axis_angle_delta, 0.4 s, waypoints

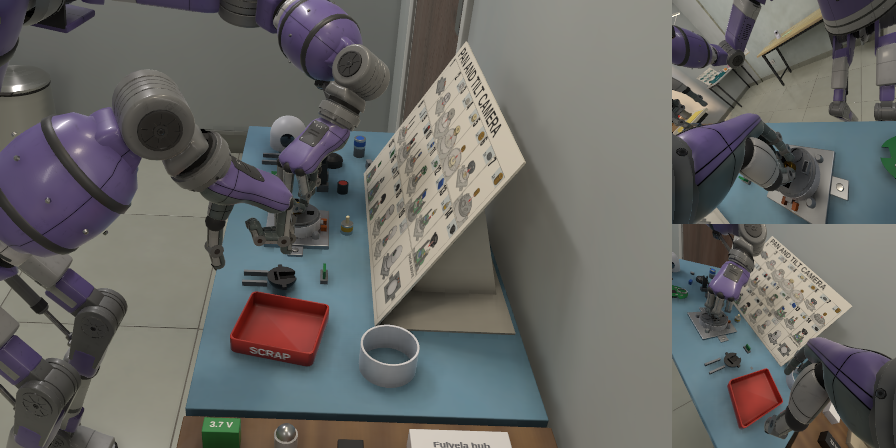R 537 -246 153, 0 -1 -100, 82 57 -1, 46, tips 15 5 124, 15 88 125, 7 44 74, -10 40 66. L 535 32 54, 1 -1 -100, 59 81 0, 4, tips 17 -37 124, 25 -59 126, 6 -53 123, -10 -44 55. Base. Camera 721 -887 633, -11 83 -55, 98 17 6

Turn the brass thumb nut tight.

right position: -0.1 0.0 0.0; gripper: 4.7; thumb: 0.0 0.0 0.0; index: 0.0 0.0 0.0; middle: 0.0 0.0 -0.1; ring: 0.0 0.0 0.0
left position: -0.1 0.0 0.0; rotation: 0.01 -0.03 1.00 5.9; gripper: 0.0; thumb: -0.4 -1.7 -0.6; index: -0.4 1.5 -0.5; middle: 0.1 0.1 -0.1; ring: 0.0 0.0 0.0
base: 0.0 0.0 0.0
